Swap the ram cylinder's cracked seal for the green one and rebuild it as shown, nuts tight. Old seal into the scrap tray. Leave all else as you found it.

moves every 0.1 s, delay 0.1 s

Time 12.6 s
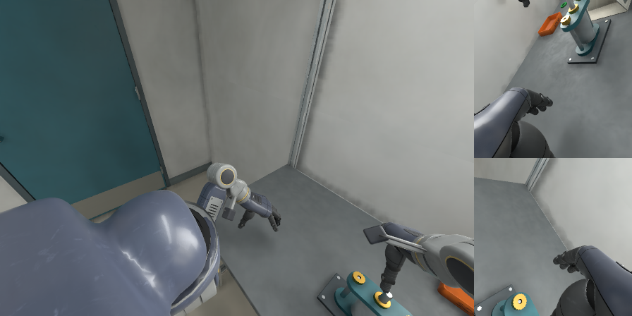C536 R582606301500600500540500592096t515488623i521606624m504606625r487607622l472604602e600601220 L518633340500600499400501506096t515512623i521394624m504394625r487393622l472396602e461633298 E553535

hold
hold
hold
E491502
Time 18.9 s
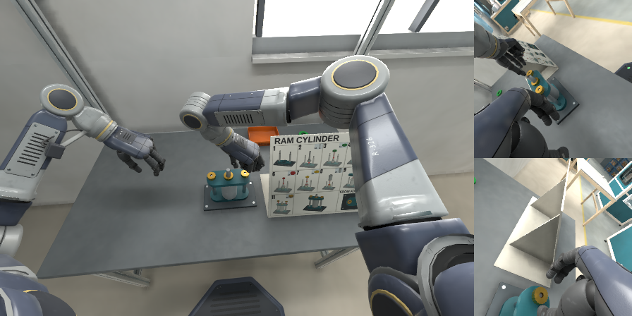C550 R507614339500600500599500488040t515519625i524574626m506574625r490540566l479539560e549541320 L435607330500600500400500509040t515480624i524426626m506426625r490460566l479461560e386587271 E495550

R502520496499500501500t500507499i500496499r500501499e495501500
R502521497t500502500i500499500r500501500e493498499
R502516499500500500500t500504500i500496500m500497500e492498499
R501508499t500510500i500489500m500489500e494498499
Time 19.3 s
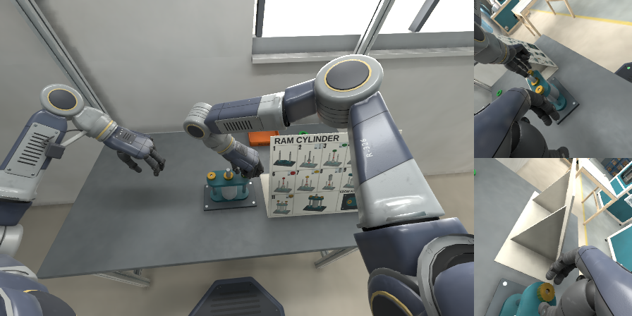C550 R508622338500600499599500488034t515523624i524571625m506572625r490540566l479539560e547541320 L435607330500600500400500509040t515480624i524426626m506426625r490460566l479461560e386587271 E495550

Rm500489500
Rt500505499i500498499m500498499
Rt501510497i499496498m500499498r500500497l500500498
Rt502517494i498493497m500496497l501500497
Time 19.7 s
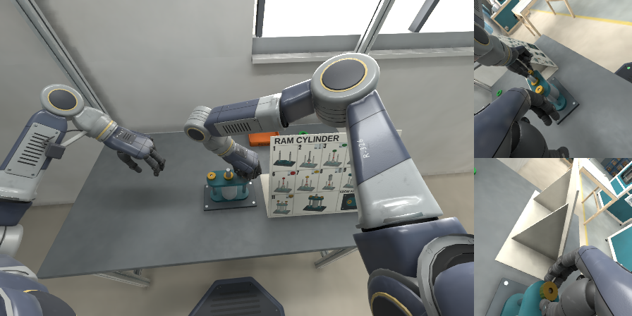C550 R508623338500600500599500488022t515529624i524565625m506565624r490541565l479539559e546540320 L435607330500600500400500509040t515480624i524426626m506426625r490460566l479461560e386587271 E495550

R502499499500496500500i499492498m500495498r500500497
R502499499500476500500t502517495i499489497m500493498r500500497l501501497
R502499499500454501500t501518494m500493498e510484496
R502499499500444501500t501519494i498489497m500493498r500500497l500500498
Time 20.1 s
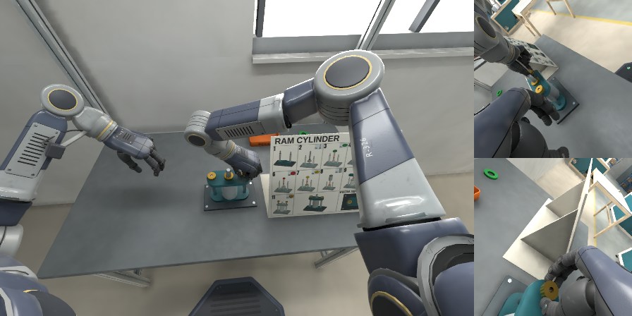C550 R508623338500600499599500513020t515530624i524565625m506565624r490541562l479540556e547539319 L435607330500600500400500509040t515480624i524426626m506426625r490460566l479461560e386587270 E495550

R502499499500442500500r500500497l500500498e528488497
R502499499500442500500l500500498e539495497
R502499500500443501500r499501497l500501498e549500495
R501499499500443501500
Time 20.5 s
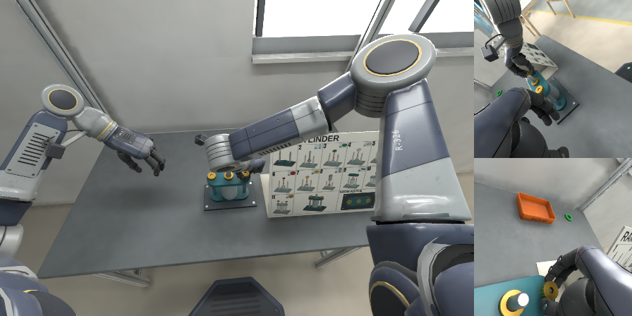C550 R508623338501600499553501585020t515530624i524565625m506564624r491540558l479540553e558533318 L435607330500600500400500509040t515480624i524426626m506426625r490460566l479461560e386587271 E495550

R501499499501443501500e558503485
R501499499501448501500r500501499l500501499
R501499499500454501500e548505480
R501499499499459501500e545515481
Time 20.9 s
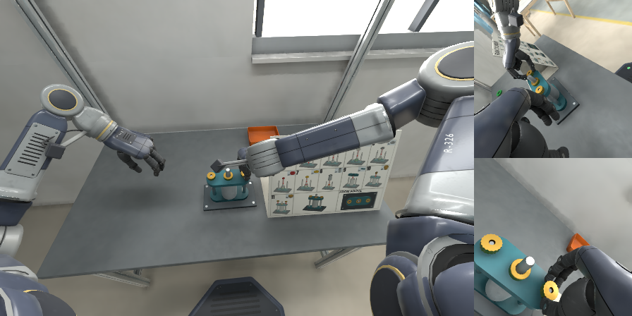C550 R508623338501600500474501597020t515530624i524565625m506564624r490542557l478541552e581533312 L435607330500600500400500509040t515480624i524426626m506426625r490460566l479461560e385587271 E495550

R501499499499466501500e534515485
R501500499500471501500e522512489
R501500499500472501500e518514491
R501499499499472501500e513512493
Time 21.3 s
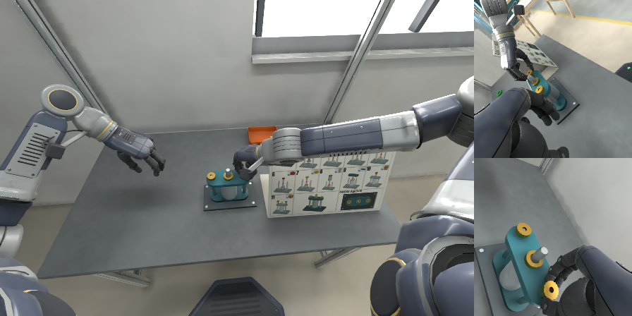C550 R508623338501600500430501571020t515530624i524565625m506565625r490542556l478542551e595538305 L435607330500600500400500509040t515480624i524426626m506426625r490460566l479461560e385587271 E495550

R501499499499473501500
R500499500500474501500e513532497
R500499499500473501500e513553498
R500499499500473501500t502515495i499491497m500494498r500501499e505557500
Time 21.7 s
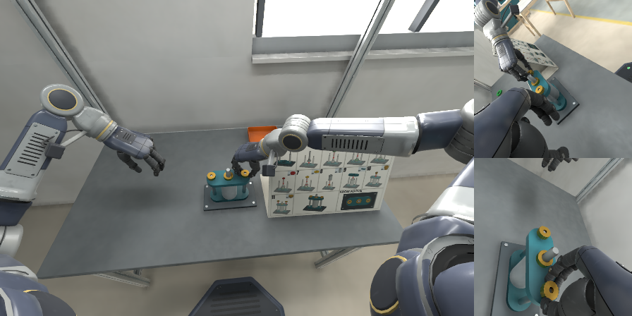C550 R508623338501600500407501537020t515530624i524565625m506565625r490542556l478542551e601547302 L435607330500600500400500509040t515480624i524426626m506426625r490460566l479461560e385587271 E495550

R500499499500479500500t501506498i500496499m500498499r500501500
R500499499500486500500t500499500i500501500m500501500r500499500
R500499498500493500500t500498500i500502500m500502500r500499500
Rt500497500i499503500m500503500
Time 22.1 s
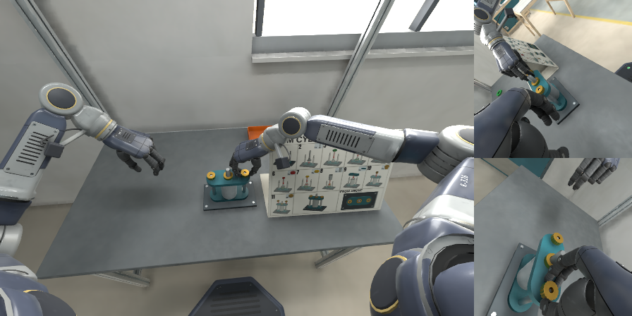C550 R508622338500600500401500510023t515528624i524566625m506566625r490542556l478542551e603562302 L435606330500600500400500509040t515480624i524426626m506426625r490460566l479461560e385586271 E495550

Rt500497500i500504500m500504500
Rt500495500i500504500m500505500r500499504l500500502
Rm500503500l500499503
Rr500499507
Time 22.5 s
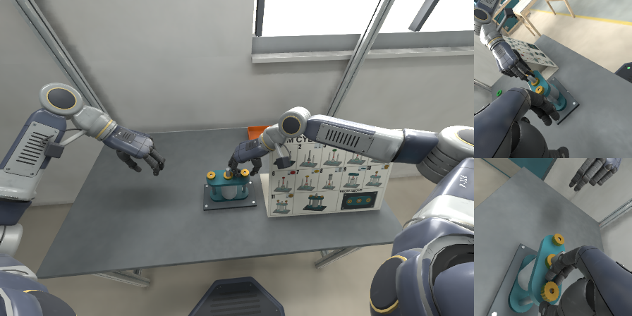C550 R508622338500600500400500510032t515524624i524571625m506571625r490541558l478542552e602563303 L435606330500600500400500509040t515480624i524426626m506426625r490460566l479461560e385586271 E495550

R500500500l501498505
Rr500500504
R500500499l500500503
Rr500500502l500500502
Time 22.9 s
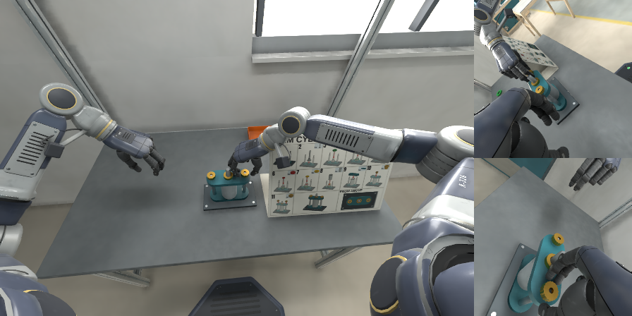C550 R508622338500600500400500510034t515522624i524571625m506572625r490540565l479539558e602563303 L435606330500600500400500509040t515480624i524426626m506426625r490460566l479461560e385586271 E495550

hold
hold
R500500499500513500500e502483499
R501500499500526499500
R501499498500530499500
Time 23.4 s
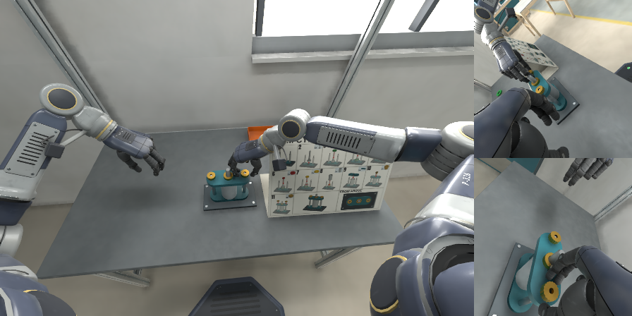C550 R508623338500600499403500523034t515522624i524571625m506572625r490540566l479539559e603560302 L435607330500600500400500509040t515480624i524426626m506426625r490460566l479461560e385587271 E495550

R500499498500530500500e491463503
R500499498500529500500
R500500498500528500500
R500500499500529501500
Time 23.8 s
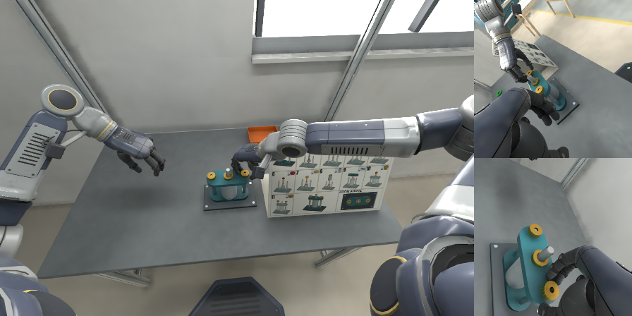C550 R508623338501600499422501563034t515522624i524571625m506572625r490540566l479539559e600545303 L435607330500600500400500509040t515480624i524426626m506426625r490460566l479461560e385587271 E495550

R500499500500535500500e486512513
R500499500501542500500
R499499500501547500500e465514525
R499499499500550500500
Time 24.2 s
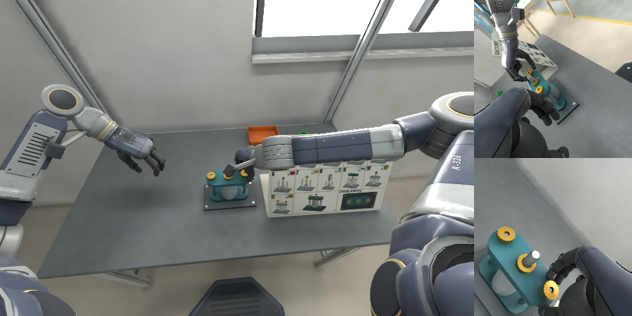C550 R508624338500600499477501597034t515522624i524571625m506572625r490540566l479539559e590551311 L435607330500600500400500509040t515480624i524426626m506426625r490460566l479461560e385587271 E495550

R500499499500552499500e449511525
R500501499500553499500
R500500499500552499500e450507516
R501500498499552499500i500499500e450488510
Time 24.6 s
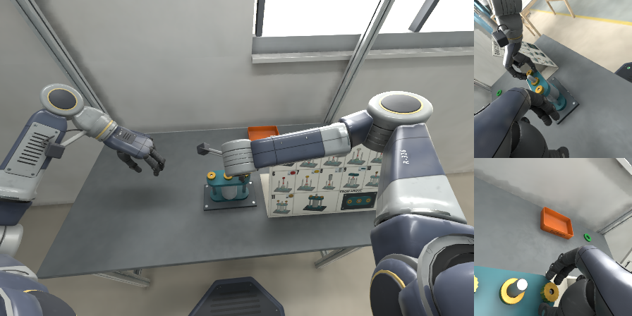C550 R508624338499600500552501585034t515522624i524571625m506572625r490540566l479539559e570557320 L435608330500600500400500509040t515480624i524426626m506426625r490460566l479461560e386587270 E495550

R501500498499553499500t500501500e451472505
R500499498499553499500t501508499i499496499m500497499r500500498l500500499e455469500
R501499499499552499500t501507500i500495500m500493500r499500500l500500501e460471497
R501499499499552500500t500508501m500490501l500500501e468481496
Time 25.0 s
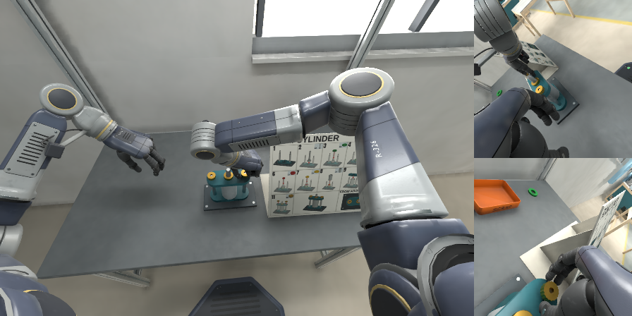C550 R508624338500600500597500522026t515527624i523568625m506568624r490540565l478539559e551544321 L435607330500600500400500509040t515480624i523426626m506426625r490460566l479461560e386587271 E495550

R500498500500539500500t500496501i500497501m500497501r500500501
R501499500500517500500i500495500m500501500
Rt501506498i500497499m500496498l501500499
Rt501516496i499495498m500492497r500500497l501500498
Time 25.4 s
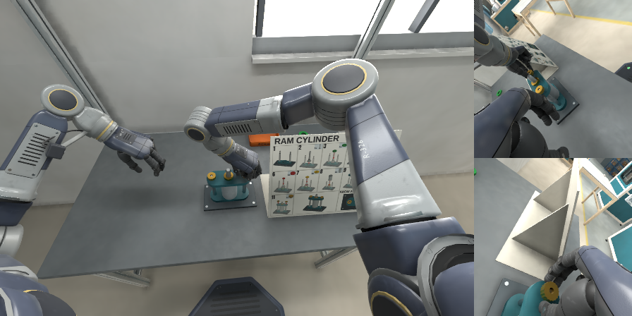C550 R508623338500600500599500487025t515525625i524565626m506566625r490540566l478539560e547543320 L435607330500600500400500509040t515480624i523426626m506426625r490460566l479461560e386587271 E495550

R500499498500485501500t501518496i499494498m500492498l501500497e500492498
R500499499500461500500t501514496r500500497
R501499499500446500500i499493498m500492497r500500497l501500497e513480495
R502499499500442501500r500500497
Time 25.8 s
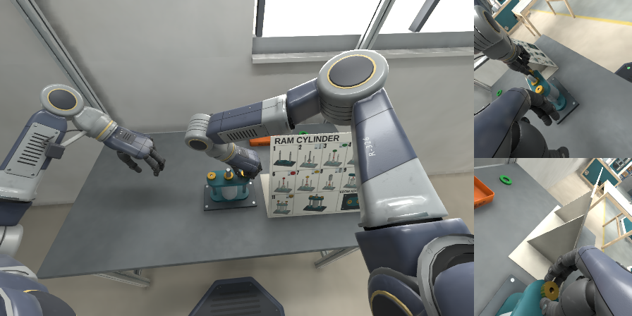C550 R508623338500600499593500536020t516530624i524565625m506565626r490540562l479539556e550536319 L435607330500600500400500509040t515480624i523426626m506426625r490460566l479461560e386587271 E495550

R502500499500442501500t501515495i499492497m500491496r500500497l500500498e533489496
R501499499500443500500t501518494i499491497m499490496r500500497l500500498
R501499499500443500500t501519494l500500498e552502493
R501499499500443501500r500501498l500501498
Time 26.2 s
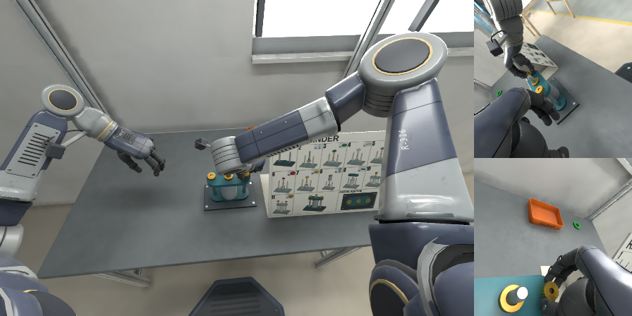C550 R508623338500600499541501591020t516529624i524564625m506564625r490540559l479540554e561533317 L435607330500600500400500509040t515480624i523426626m506426625r490460566l479461560e386587271 E495550

R501499499500446501500r500501498l500501498e552495481
R501499499501452501500e547500480
R501499499500457501500e547517482
R501499499500464501500t500519495r499501499l500501499e542523484
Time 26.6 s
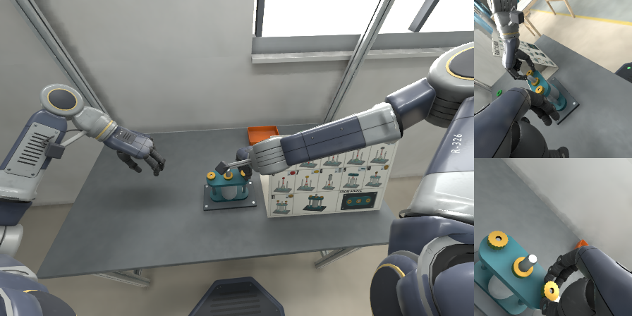C550 R508623338501600499465501594019t516530624i524564625m505564625r490541557l479541552e583533310 L435607330500600500400500509040t515480624i524426626m506426625r490460566l479461560e385587271 E495550

R501499499500470501500e525515488
R501499499500472500500e518507490
R501500499500472500500t500517495i498492498r500502499
R501500499500473501500t500518494i498491497e507503495
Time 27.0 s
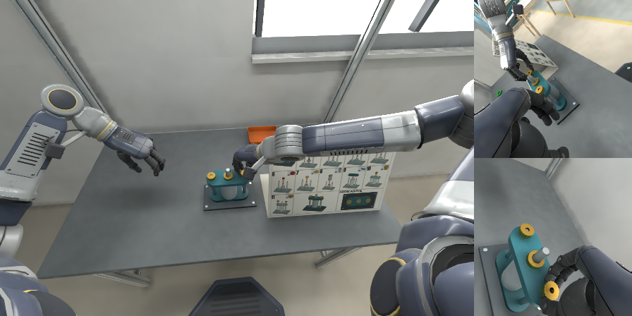C550 R508623338501600499422501563019t515530624i524564625m505564625r490542556l478542551e597538304 L435607330500600500400500509040t515480624i523426626m506426625r490460566l479461560e385587271 E495550

R501499500500474500500t500517494e510521498
R501499500500474500500t500515495i499492498m501491497e514544499
R500499500500474501500t500512496i499494498m501493497e512556499
R501499499500476501500t500508498i499496499m500495498e506550499
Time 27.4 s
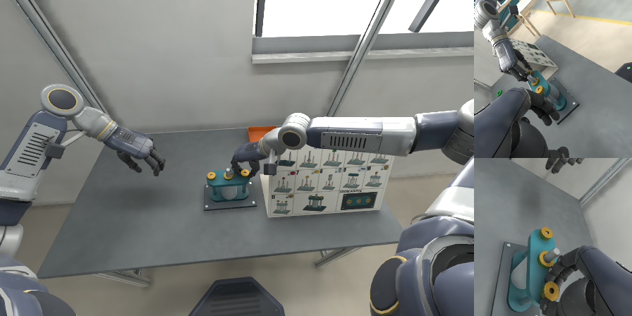C550 R508623338501600499406501534020t515529624i524564625m506564625r490543556l478542551e601548303 L435607330500600500400500509040t515480624i523426626m506426625r490460566l479461560e385587271 E495550

R501499499501482500500t500503500i500499500m499499500
R500499499501488500500t500499500i500501500m499501500
R500499499500494500500t499498500i500502500m500502500
Rt499497500i500503500m500503500
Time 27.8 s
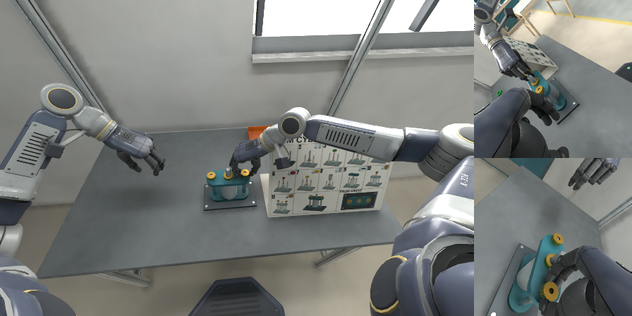C550 R508622338500600500401500510023t516527625i524566625m505565625r490543556l478542551e602561303 L435607330500600500400500509040t515480624i523426626m506426625r490460566l479461560e385586271 E495550

R501500499t499495500i500505500m500505500r500499501l500500501
Ri500503500r500498504l500499504
Ri500502500m501503500r500497505l501497504
Ri500501500r500499506l500499504
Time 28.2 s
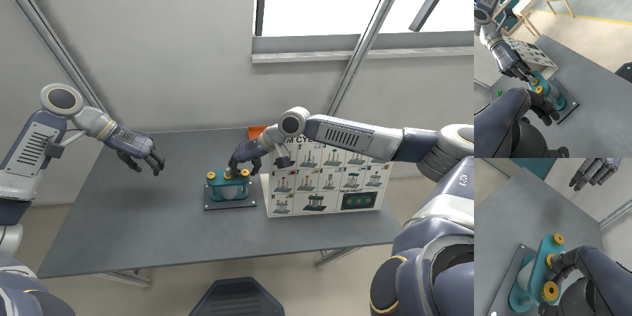C550 R508623338500600500400500510033t515523625i524570625m505570625r490541558l478541553e602562303 L435607330500600500400500509040t515480624i523426626m506426625r490460566l479461560e385586271 E495550

R500500499500509500500l500500503e501486500
R500500499500521499500r500499503l500500503
R501499499500528499500r500500502
R500499498501530500500r500500502l501500502e494463501
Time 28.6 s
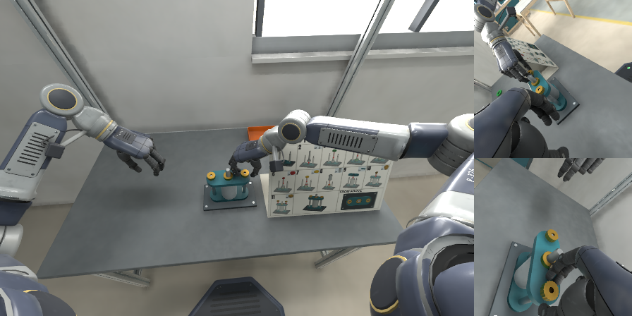C550 R508623338501600499405501530034t515522625i524571625m506571625r490540564l478539557e602556303 L435607330500600500400500509040t515480624i523426626m506426625r490460566l479461560e385586271 E495550

R500499498501529500500r500500502e489461503
R500499498500527501500
R500500498499527501500r500500501
R500500499500531500500l500499501e490508510
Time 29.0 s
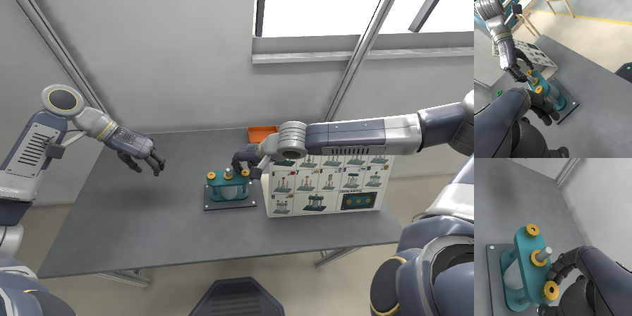C550 R508623338501600499425501567034t515522625i524571625m506571625r490540566l479540559e599542303 L435607330500600500400500509040t515480624i523426626m506426625r490460566l479461560e386587271 E495550

R500499500500538500500
R499499500500543500500e475514521
R499499499500547500500
R499499499501551499500e453512527
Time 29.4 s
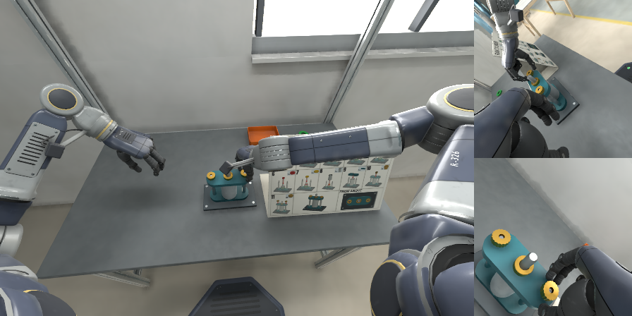C550 R508623338500600499475501597034t515522625i524571625m506571625r490540566l479539560e592547309 L435607330500600500400500509040t515480624i524426626m506426625r490460566l479461560e385586271 E495550

R500500499500552499500
R500500499500552499500e449515519
R501501498499553499500e451506514
R501501498499553499500t500503500i500498500m500498500e451488508
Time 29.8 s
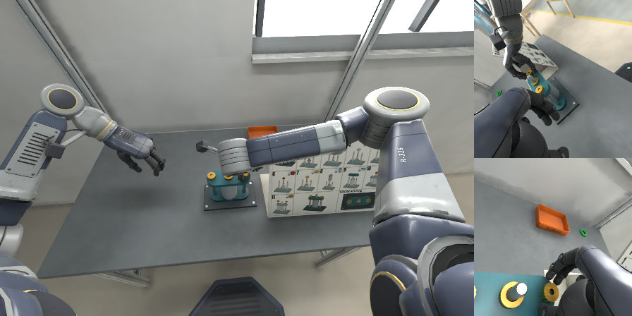C550 R507623338499600500550501586034t515522625i524571625m506571625r490540566l479539560e573554319 L435607330500600500400500509040t515480624i524426626m506426625r490460566l479461560e386587271 E495550

R501500498499552498500t501506499m500497499r500500499l500500499e453474503
R501498498499552499500t500504500i500498500m500497500r500501500l500501500e457469498
R501499499499553500500t500505500i500496500m500495500e464476496
R500499499500549500500i500496500e473487496
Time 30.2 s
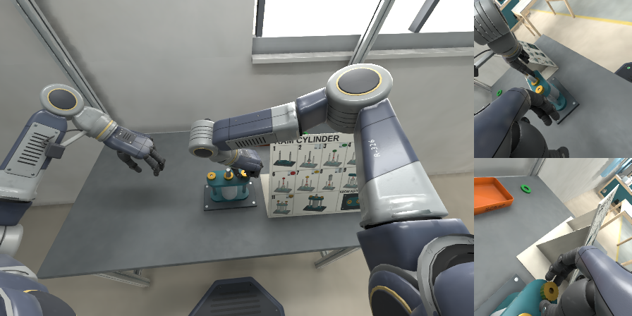C550 R508623338500600500597500525027t515526624i524569625m506568625r490540566l478539560e553544321 L435607330500600500400500509040t515480624i523426626m506426625r490460566l479461560e386586271 E495550

R500498499500530500500t500499500i500496500m500495500
R501499499499510500500t501501500i499500500m500499500
Rt501509498i499497499m500496498r500500499l501500499
R500499499500496501500t502517496i499494498m499493497r500500497l501500497
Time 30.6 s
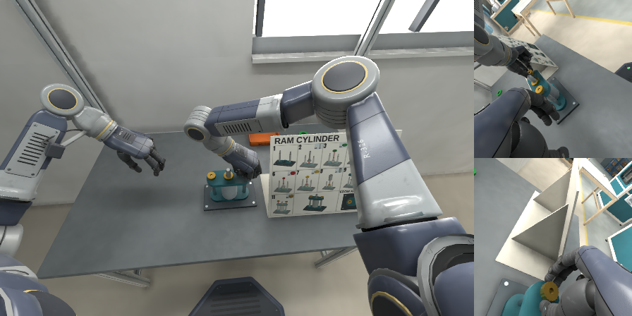C550 R508623338500600500599500488024t515527625i523566625m507566626r490541566l478540560e546541320 L435607330500600500400500509040t515480624i523426626m506426625r490460566l479461560e386587271 E495550

R500499499500476501500t502521493i499491497m499491496
R501499499500454500500t501516495i499492498m500492497r500500497l500500497e509482496
R502499499500444500500t500512496i499493498m500493497r500500497
R502499499500442500500t500513496i499492498m500492497r500500497l500500498
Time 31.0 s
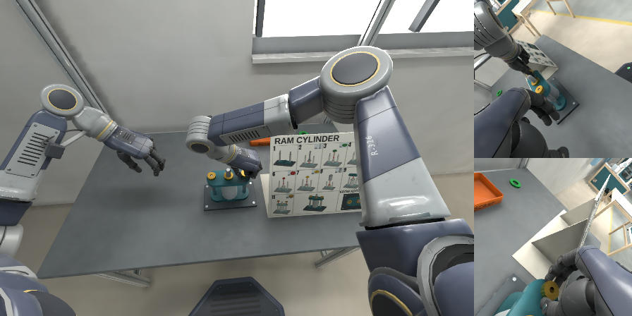C550 R508623338500600499594500534020t515530624i523565625m506565625r490541562l479540556e548538319 L435607330500600500400500509040t515480624i524426626m506426625r490460566l479461560e386587271 E495550

R502499499500442501500t501516495r500500497l501501498e537490495
R501499499500442501500t501519494i499491498m500491497r500500497l501501498e549500495
R501499499500443501500l500501498
R501499499500444501500r500501497l500500498e559505485
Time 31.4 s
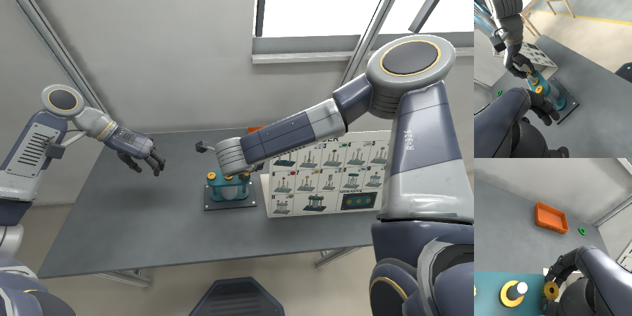C550 R508623338500600499533501594020t515530624i523565625m506565625r490541559l479541554e564534317 L435607330500600500400500509040t515480624i523426626m506426625r490460566l479461560e386587271 E495550

R501499499501448500500l500500498
R501499499501453501500e549509480
R501499499500459501500t501518494r499501499l500501499e542512481
R501499499500466501500e530512485
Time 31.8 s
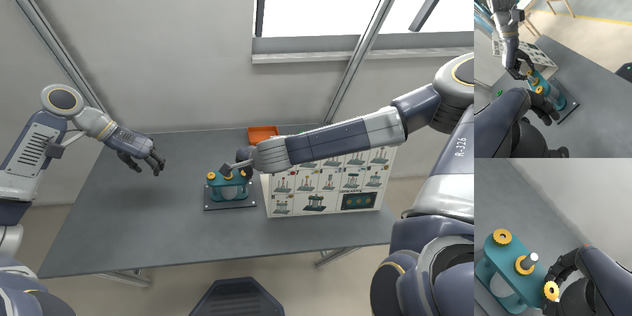C550 R508623338501600500458501591020t515530624i524565625m506565625r490541556l479541551e587535309 L435607330500600500400500509040t515480624i523426626m506426625r490460566l479461560e385587271 E495550

R501500499500472500500e518508490
R500500499499474500500e512506493
R500499499499474500500t500515496i499492498m500493497r500501500e512511494
R501499500500474501500t500512497i499494498m500494498e513520495
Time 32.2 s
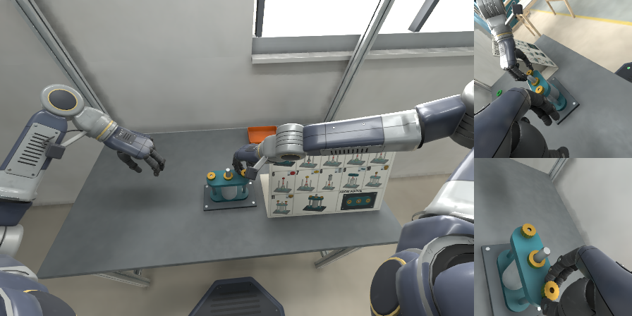C550 R508623338501600499421501561020t514530624i524565625m506565625r490542556l478542551e598540303 L435607330500600500400500509040t515480624i523426626m506426625r490460566l479461560e385587271 E495550

R501499500500474501500t501512497
R501499499501473500500e510543499
R500499499501473500500e508554500
R500499499500477500500t500506498i500497499m500497499
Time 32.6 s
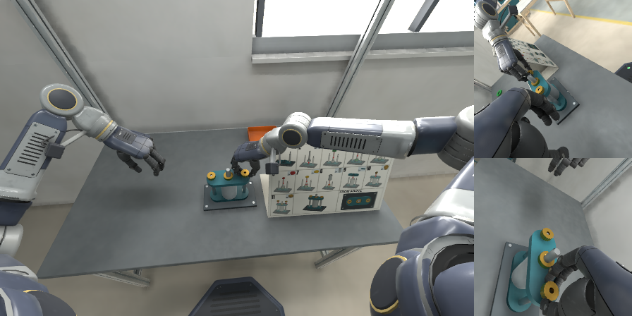C550 R508623338500600500405500530021t515529624i523565625m506565625r490543556l478542551e602551302 L435607330500600500400500509040t515480624i523426626m506426625r490460566l479461560e385587271 E495550

R500499499500484500500t499500500i500501500m500501500
R500499499500491500500t500498500i500502500m500502500
Rt500497500i500503500m500503500
Rt500497500i500504500m500504500
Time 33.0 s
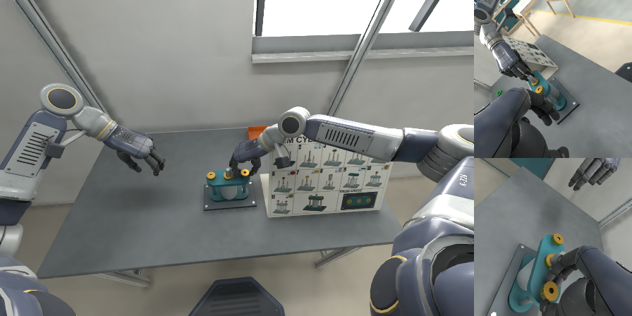C550 R508622338500600499400500510026t515526624i524567625m506567625r490543556l478542551e602562303 L435607330500600500400500509040t515480624i523426626m506426625r490460566l479461560e385586271 E495550

Rt500496500m500504500r500499502l500499502
Ri500502500r500497504l500499503
R501500499500505500500i500501500r500498506l501497504
R501500499500517500500i500501500r500499503l501499505e503482498
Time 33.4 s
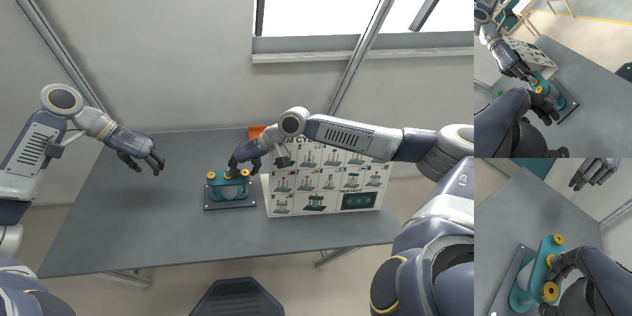C550 R508622338500600499401500513033t514523624i524570625m506571625r490540560l478540554e602561303 L435607330500600500400500509040t515480624i523426626m506426625r490460566l479461560e385586271 E495550

R501500499501526499500r500500502l500500503
R500500498501530499500r500500502l500500503
R500500497500530500500e497483501
R499499498500530501500r500500502e496499503
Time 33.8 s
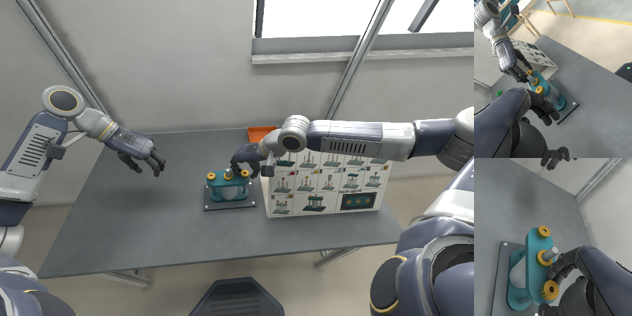C550 R508624338501600500412501548033t514523624i524571625m506571625r490540563l478539558e602552303 L435608330500600500400500509040t515480624i523426626m506426625r490460566l479461560e385587271 E495550

R500499499500531501500r500500502l501500501
R500499499500535500500r500500502
R500499500500541500500l500500501
R499499500500545500500e470512523
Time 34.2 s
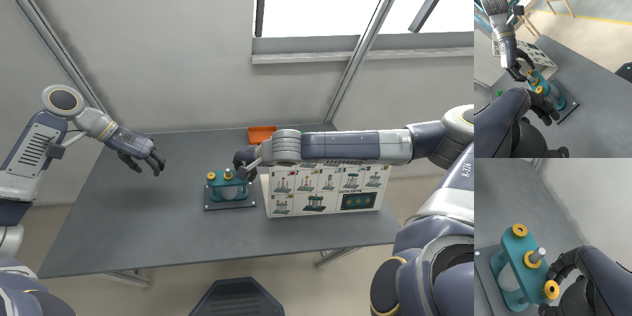C550 R508623338500600499446501584034t514522624i524571625m506571625r490540565l479539559e600553305 L435607330500600500400500509040t515480624i523426626m506426625r490460566l479461560e385587271 E495550

R499500499500549499500
R499499499501551499500e450511528
R500499499500552499500
R501500499500553499500e447510518
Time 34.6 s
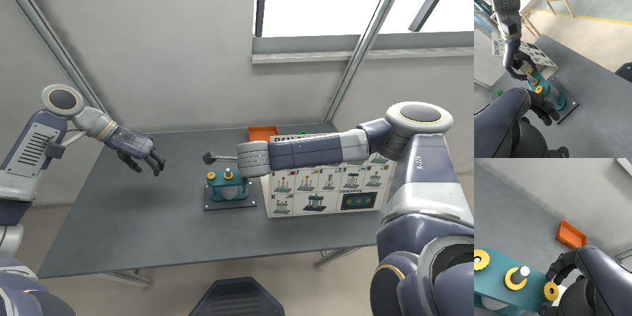C550 R508622338499600500527501596034t514522624i524571625m506571625r490540566l478539560e578560318 L435607330500600500400500509040t515480624i523426626m506426625r490460566l479461560e386587271 E495550

R501501498499553499500e448489515
R501501498499552499500t501501500m500499500e450471509
R501500499499552499500t501507499i500498500m500496499l501500499e454467504
R500498499499552499500t500505500i500496500m500495500l501500500e459467499
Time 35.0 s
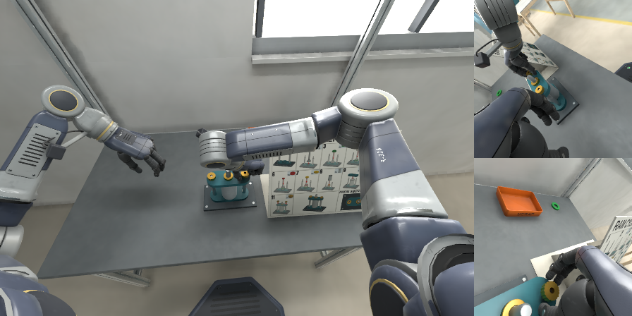C550 R508623338499600500582501557033t515523624i524571625m506570625r490540566l478539560e562555322 L435607330500600500400500509040t515480624i523426626m506426625r490460566l479461560e386587271 E495550

R501498499499552499500t500504500i500490500m500495500e464470496
R501498499500546500500t500498500i500496500m500496500e473477495
R500498500500526500500i500498500m500495500
R500499499500508501500t501507499i499498499m500498499l500500499
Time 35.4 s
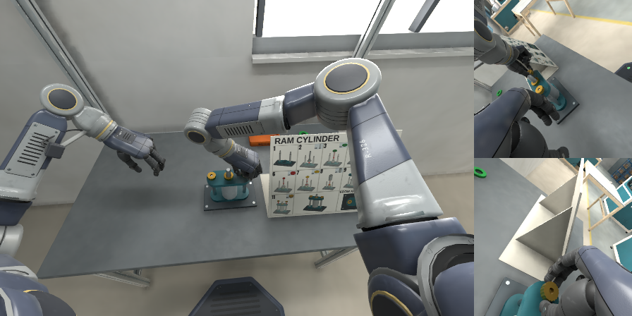C550 R508623338500600500600500490025t515526624i524565626m506566626r490540566l479539560e548542320 L435607330500600500400500509040t515480624i523426626m506426625r490460566l479461560e386587271 E495550

Rt501514497i499494498m500494497r500500497l500500498
R500499499500493500500l500500497
R501499499500471500500t501512496i499494498m500494497r500500497e503487497
R501499499500451500500t501512497r500500497l501501497
